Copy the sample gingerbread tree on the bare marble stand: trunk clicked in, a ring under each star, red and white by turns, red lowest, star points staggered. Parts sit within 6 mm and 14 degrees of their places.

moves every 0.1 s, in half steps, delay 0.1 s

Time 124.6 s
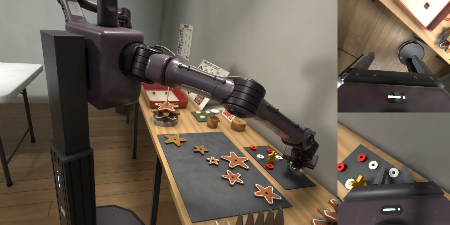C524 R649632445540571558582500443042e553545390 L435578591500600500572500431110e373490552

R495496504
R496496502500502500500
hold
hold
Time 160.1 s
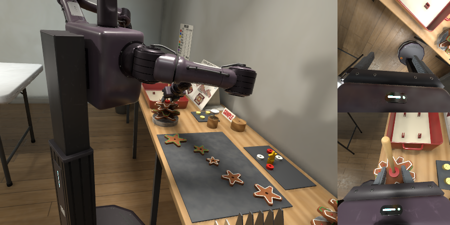C524 R506608536470571564591500542042e561543425 L435578592500600500572500431110e373490552

R526468440501500498540
R532466425498496499540
R533492413492486497540
R532524408489476495540
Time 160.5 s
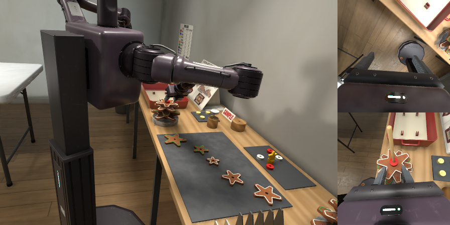C524 R512602523470572563590499544056e560540408 L435578592500600500572500431110e373490552

R529542408487470494528
R529548408487468491500
R529550408486470488500
R527550407486470488500
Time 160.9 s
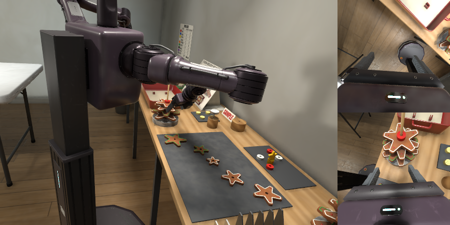C524 R518611503462579548578499563091e556539396 L435578592500600500572500431110e373490552

R529548406488470489500
R531548409489470488500
R526550420491472489500
R520552436491478492500
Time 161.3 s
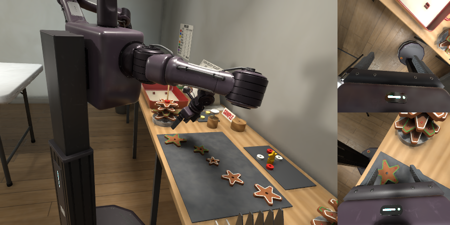C524 R524622483460586532562499579091e553540389 L435578592500600500572500431110e373490552

R513550460495488494500
R505540482498494496500e504502508
R500522493e506498512
hold
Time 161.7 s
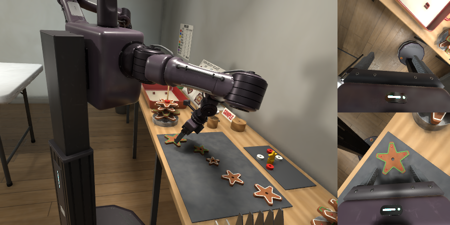C524 R526632476460588526554500584091e553541389 L435578592500600500572500431110e373491552

hold
hold
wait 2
R498500499
R497500501
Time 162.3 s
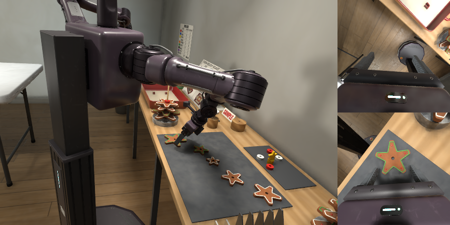C524 R526632476461588526555500584091e553540389 L435578592500600500572500431110e373490552

hold
hold
hold
R501502498
R501506498
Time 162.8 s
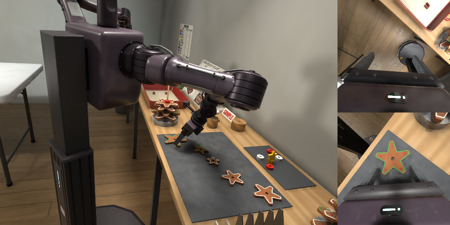C524 R526632476461588526555500584091e553541390 L435578592500600500572500431110e373490552

R499510497
R498510496
R499510497
R499510497
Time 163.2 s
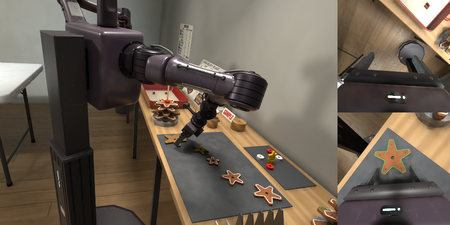C524 R527635476461588526555500584091e553541390 L435578592500600500572500431110e373490552

R498510499
R498506499
hold
hold
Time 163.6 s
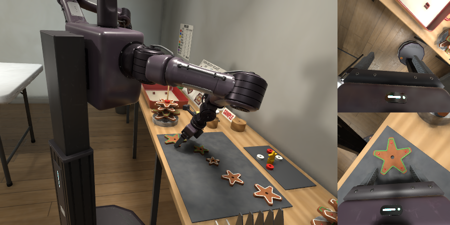C524 R527636476461588526555500584091e554542391 L435578592500600500572500431110e373490552

R498500499500500500495
hold
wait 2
R499498497500500500495
hold
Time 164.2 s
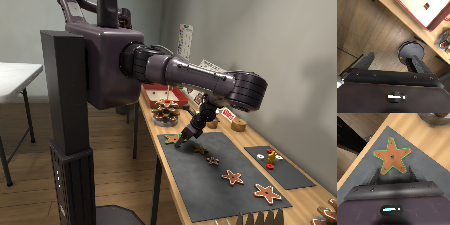C524 R526636476461588526555500584081e554542391 L435578592500600500572500431110e373490552

R498498499500500500495
hold
R498498499500500500495
hold
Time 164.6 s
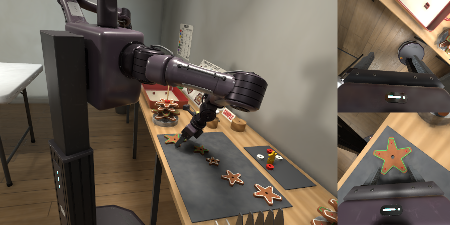C524 R526636476460588525555500584078e554542391 L435578592500600500572500431110e373490552

R499494497500500500495
R499476497
R499454502
R496432512500498500500
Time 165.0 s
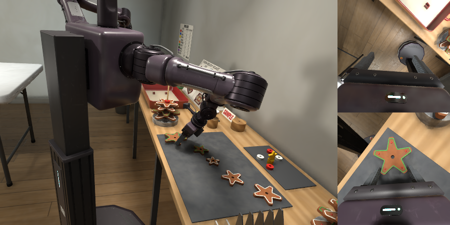C524 R527631476461588526555500584078e553540389 L435578592500600500572500431110e373490552

R493416524500496500500
R487408540500494500500
R487408551500492500500
R486410556500490500500e524466557
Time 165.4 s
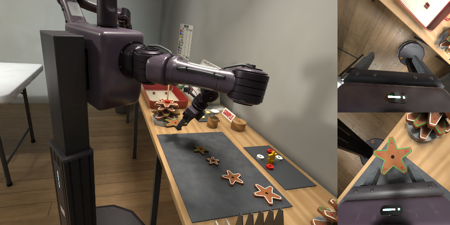C524 R525612484460588524551500586078e555536394 L435578592500600500572500431110e373490552

R486410556500492500500
R485410553500492500500
R485408553500492500500
R484408555502492501500
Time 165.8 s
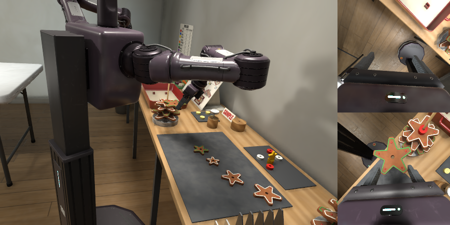C524 R522592497459589521546500589078e559528407 L435578592500600500572500431110e373490552

R484410555502492501500e501452566
R487410554500490500500e494436566
R486412556500490500500e483422564
R484422559500490500500e477428569
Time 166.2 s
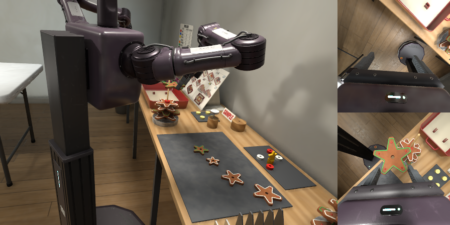C524 R519572510457588518539500592078e558514421 L435578592500600500572500431110e373490552

R484446562500490500500e478450570
R485500560502492501500
R489540555502494501500
R490540554
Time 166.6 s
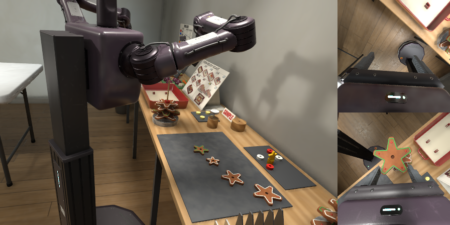C524 R516570524455588515533501594078e555509436 L435578592500600500572500431110e373491552

R489522551
R489516534
R493518514
R499512502
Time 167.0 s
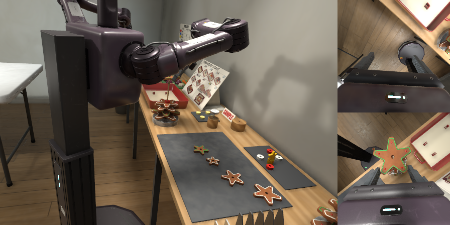C524 R515575532456588515533500594078e554510445 L435578592500600500572500431110e373491552

hold
hold
hold
hold
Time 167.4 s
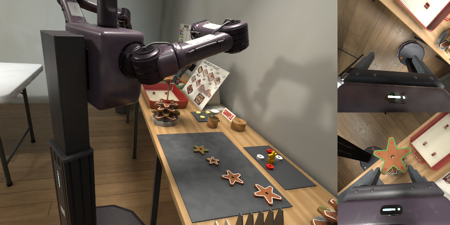C524 R515576532456588516533500594078e554511445 L435578592500600500572500431110e373491552

hold
hold
R499498494
hold
hold
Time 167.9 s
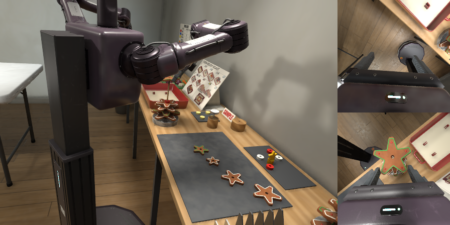C524 R515576532456588515533500594078e554511444 L435578592500600500572500431110e373491552

hold
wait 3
R501502496
R502504497
R501506498
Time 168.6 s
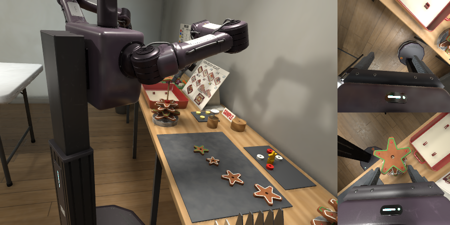C524 R515576532456588515533500594078e554511444 L435578592500600500572500431110e373491552

R499506497
hold
R501500496
hold
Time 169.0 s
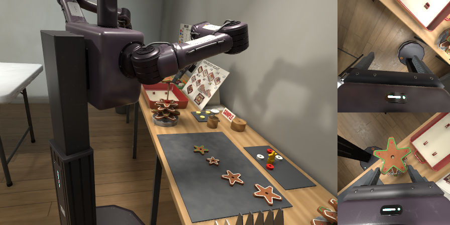C524 R515577532456588515533500594078e554512445 L435578592500600500572500431110e373491552

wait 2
R499506497
R499514497
R501528496
R501542496
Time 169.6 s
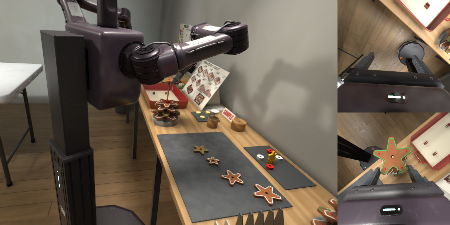C524 R515580532456588515533500594078e554513445 L435578592500600500572500431110e373491552

R499562497
R499576497
R499582497
R499576497
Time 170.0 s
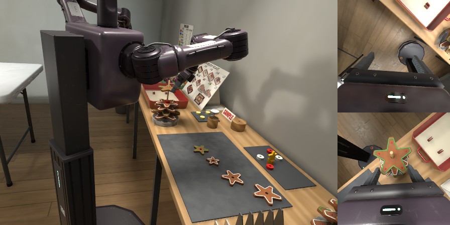C524 R515594532455588515533501594078e556521447 L435578592500600500572500431110e373491552

R501556496
R499534497501500498513
R501516496
hold
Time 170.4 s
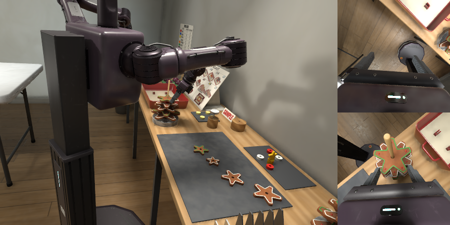C524 R515606532456588515533500594078e557525448 L435578592500600500572500431110e373491552

hold
hold
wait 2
R505480496
R517460492502502501460
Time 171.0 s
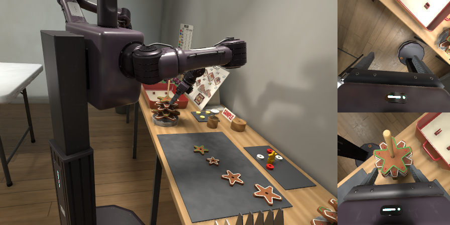C524 R515605532456589515533500594091e557524447 L435578592500600500572500431110e373491552

R545454480502504501460
R574464466500508500460
R587484458500520500500
R588508454499530502460
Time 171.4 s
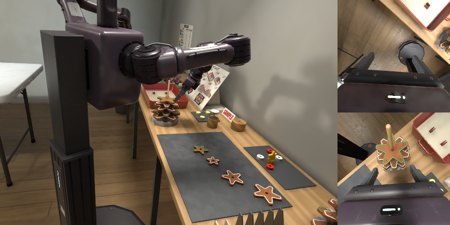C524 R527597527457588518538499592082e559521436 L435578592500600500572500431110e373491552

R584520451499534502467e512514433
R584522451500536500500e508514432
R583522453500536500500e506516431
R583522450500536500500
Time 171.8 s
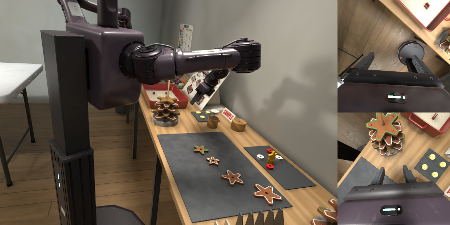C524 R546601516462588529561500579042e560525420 L435578592500600500572500431110e373491552

R584520451500536500500
R584522451502536501500
R584522451500536500500
R584522451500536500500
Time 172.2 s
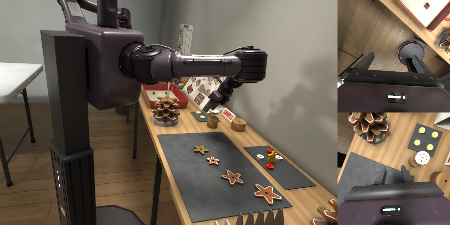C524 R564606506471587539580500560042e559529407 L435578592500600500572500431110e373491552

R586520452501536498500
R584520451501536498500
R586520450500536500500
R586522450500536500500
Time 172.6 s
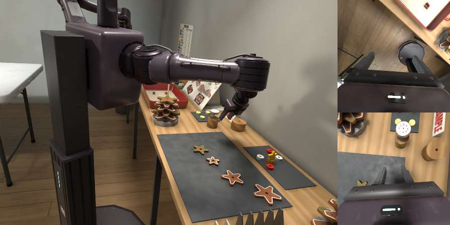C524 R583611495483587545593500536042e557533399 L435578592500600500572500431110e373491552

R587522451501536498500
R586520450501536498500e496504485
R584520451500536500500
R584518451500536500500
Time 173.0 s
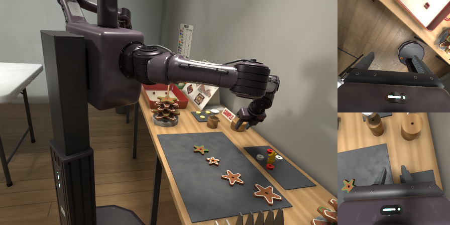C524 R603616484496587549600500509042e556535396 L435578592500600500572500431110e373491552

R584520448501536498500
R584522448501536498500
R587522448501536498500
R584520451501536498500
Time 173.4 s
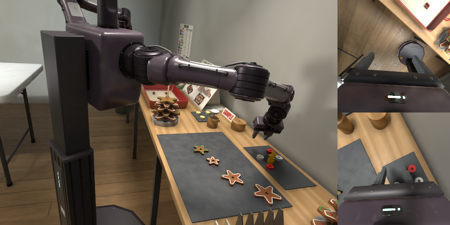C524 R622621472509587549598500481042e556537396 L435578592500600500572500431110e373491552

R578524454501534498500
R566532460501528498500
R541538472500518500500
R515536489500508500500
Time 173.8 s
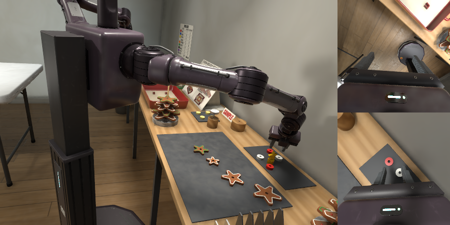C524 R638628462520587546591500459042e558541401 L435578592500600500572500431110e373491552

R502522497
hold
hold
hold
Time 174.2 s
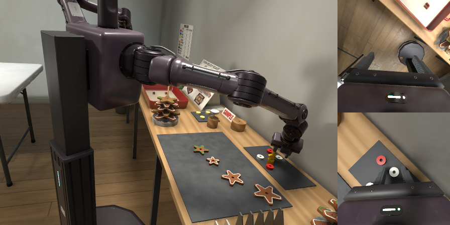C524 R639632461521587546591501458042e558543402 L435578592500600500572500431110e373491552

hold
R496498502
R496496502
hold
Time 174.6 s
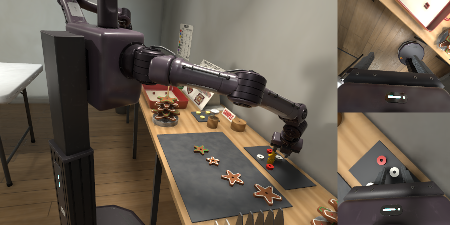C524 R639632462521587546591500458042e558543402 L435578592500600500572500431110e373491552

hold
R497498501
hold
R498502499
R499508497
R499514497
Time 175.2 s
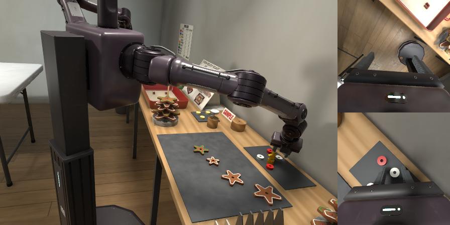C524 R639633462521587546591500458042e558543403 L435578592500600500572500431110e373491552

R498516499
R497512498
hold
hold
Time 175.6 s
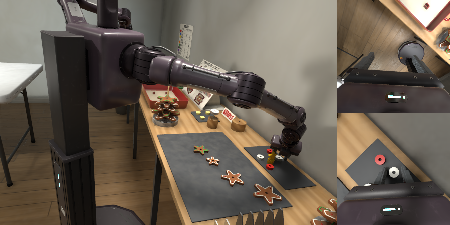C524 R639636461521587546591501458042e558544403 L435578592500600500572500431110e373491552

R497498501
hold
R497498501500502500482
hold
hold
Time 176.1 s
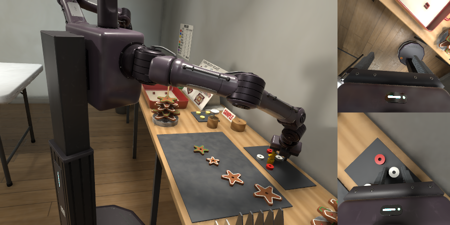C524 R639636462521587545590500457042e558544403 L435578592500600500572500431110e373491552

hold
hold
R498498499
hold
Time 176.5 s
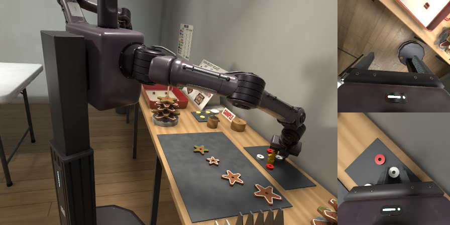C524 R639636461521587545590501457029e558545403 L435578592500600500572500431110e373491552

hold
R497486501
R496466499
R484446506
R463434518
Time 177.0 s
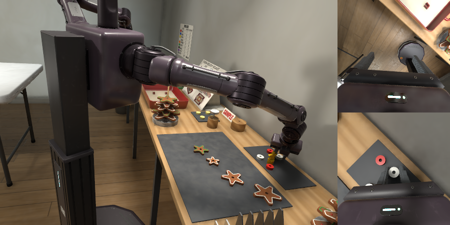C524 R639632462521587545590500457029e558542400 L435578592500600500572500431110e373491552

R440436531
R418448541e484474460
R408458549e487482467
R407462550
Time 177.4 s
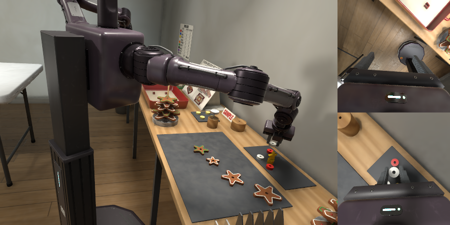C524 R625619470522586545590500457029e554537390 L435578591500600500572500431110e373490552

R408464549
R410460550500498500500
R408460549
R409462547
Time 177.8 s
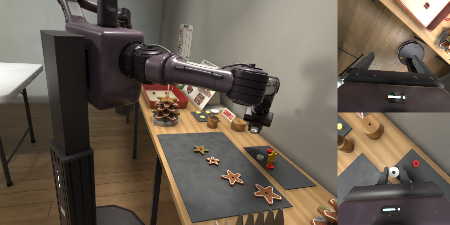C524 R605611481522587545590500457029e552536387 L435578592500600500572500431110e373490552

R408462549
R407462550
R408462549e512482528
R408460549
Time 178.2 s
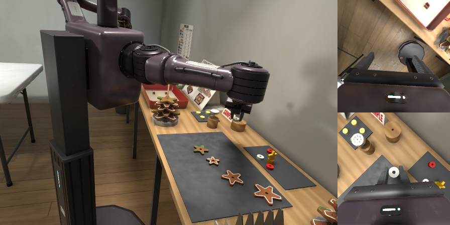C524 R586603492522586545590500457029e553534390 L435578592500600500572500431110e373490552

R409460547
R409462547
R409462547
R408462549
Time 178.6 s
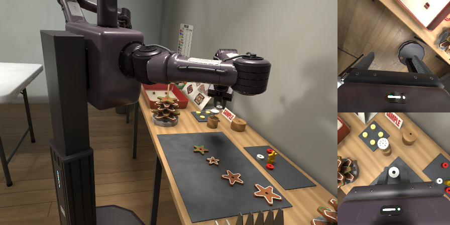C524 R566595504521587545590500457029e557529400 L435578592500600500572500431110e373490552

R408462549e514464582
R408462549e509458586
R409462547
R409462547e492450596
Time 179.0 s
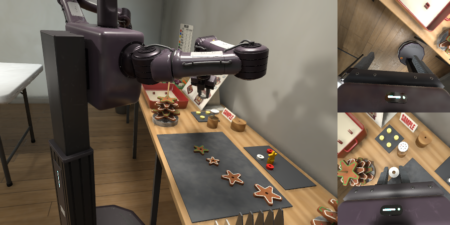C524 R547586515522586545590500457029e560521418 L435578592500600500572500431110e373490552

R409462547e478432596
R409462547e464422592
R409460547e451420585
R411460545e444430581
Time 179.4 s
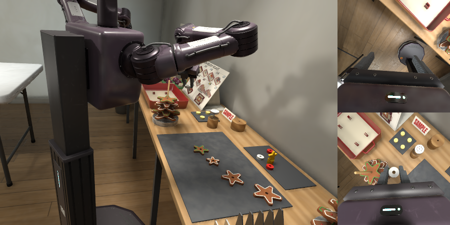C524 R527578527522587545590500457029e552504439 L435578592500600500572500431110e373490552

R418470541e447450573
R430482535e445458562
R450496524e456470543
R473512511e478490529
